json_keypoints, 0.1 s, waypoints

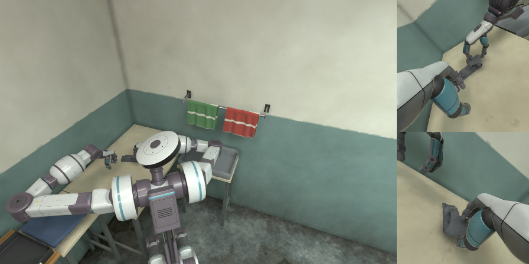R 703 91 854, 21 24 -95, 66 68 32, 47, tips 21 24 153, 30 91 155, 6 91 155. L 575 297 921, 0 0 -100, -89 46 0, 44, tips 22 -26 153, 30 -90 155, 6 -91 154. Base. Camera -735 39 2093, 77 -24 -59, -30 -95 1
{"right": {"points": [677.1, 61.9, 967.2, 680.8, 68.1, 842.8, 724.4, 113.6, 864.2], "thumb": [21.4, 24.5, 153.1], "index": [30.0, 91.5, 154.6], "middle": [5.8, 91.4, 154.5]}, "left": {"points": [575.3, 297.0, 1040.9, 546.9, 312.2, 920.9, 603.8, 282.4, 920.9], "thumb": [21.5, -25.8, 153.2], "index": [29.6, -90.3, 154.6], "middle": [5.6, -90.6, 154.0]}, "base": [0.0, 0.0, 0.000]}

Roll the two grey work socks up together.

{"right": {"points": [679.2, 65.2, 953.0, 685.0, 73.5, 828.9, 728.5, 118.7, 851.9], "thumb": [21.5, 25.1, 152.9], "index": [30.0, 91.3, 154.8]}, "left": {"points": [576.1, 297.0, 1041.0, 547.6, 312.2, 921.0, 604.7, 282.6, 920.9], "thumb": [21.0, -26.5, 153.2], "index": [29.7, -90.8, 154.6]}, "base": [-0.2, 0.1, 0.000]}
